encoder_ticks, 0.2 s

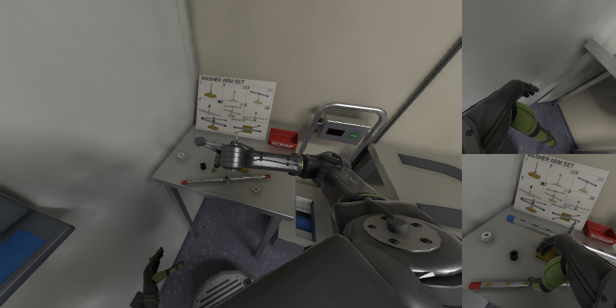R joints 50 42 -62 121 22 -92 111, 497 -152 938, 27 32 -91, 77 -64 0, 56, tips 15 11 125, 24 82 125, 6 83 126, -10 40 66, -21 39 59. L joints -32 12 -12 97 6 -1 83, 321 131 686, 51 -76 -41, -75 -62 23, 96, tips 15 12 123, 21 -106 124, 4 -106 125, -13 -107 122, -28 -104 102. Torso joints 444. Base. Head -24 45. Camera 94 -34 1415, 64 -29 -71, -41 -91 0
2620,2531,1338,3429,2298,997,3313,56,15,11,125,24,82,125,6,83,126,-10,40,66,-21,39,59,1688,2183,1908,3146,2119,2039,2997,96,15,12,123,21,-106,124,4,-106,125,-13,-107,122,-28,-104,102,444,0,0,2048,1770,2564

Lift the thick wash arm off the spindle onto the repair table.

2616,2618,1388,3525,2369,985,3298,56,15,11,125,24,82,125,6,83,126,-10,40,66,-21,39,58,1688,2183,1908,3146,2119,2039,2996,96,15,12,123,21,-106,124,4,-106,125,-13,-107,122,-28,-104,102,444,0,0,2048,1771,2564
